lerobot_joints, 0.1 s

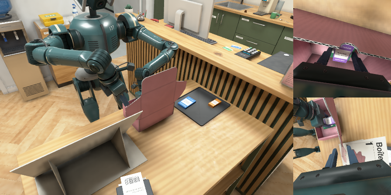R joints 107 27 -99 59 -60 86 -59, 590 -144 249, 1 35 -94, 100 0 1, 31. L joints 76 23 -89 95 -122 82 -104, 511 52 36, 33 0 -94, -2 100 0, 62. Torso joints 399. Base. Camera 1109 -414 728, -63 47 -62, 58 81 2
{"right_j1.pos": 106.8, "right_j2.pos": 27.2, "right_j3.pos": -98.7, "right_j4.pos": 58.5, "right_j5.pos": -59.5, "right_j6.pos": 86.0, "right_j7.pos": -58.7, "right_grip.pos": 28, "left_j1.pos": 75.8, "left_j2.pos": 23.0, "left_j3.pos": -88.8, "left_j4.pos": 95.4, "left_j5.pos": -122.2, "left_j6.pos": 81.7, "left_j7.pos": -104.1, "left_grip.pos": 57, "t1.pos": 398.8, "forward.pos": 0.0, "left.pos": 0.0, "turn_left.pos": 0.0}

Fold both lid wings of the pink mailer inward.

{"right_j1.pos": 106.8, "right_j2.pos": 27.3, "right_j3.pos": -98.7, "right_j4.pos": 58.7, "right_j5.pos": -59.5, "right_j6.pos": 85.9, "right_j7.pos": -58.6, "right_grip.pos": 28, "left_j1.pos": 78.0, "left_j2.pos": 23.2, "left_j3.pos": -87.4, "left_j4.pos": 96.6, "left_j5.pos": -119.9, "left_j6.pos": 83.9, "left_j7.pos": -104.3, "left_grip.pos": 57, "t1.pos": 399.0, "forward.pos": -0.1, "left.pos": -0.2, "turn_left.pos": 0.0}
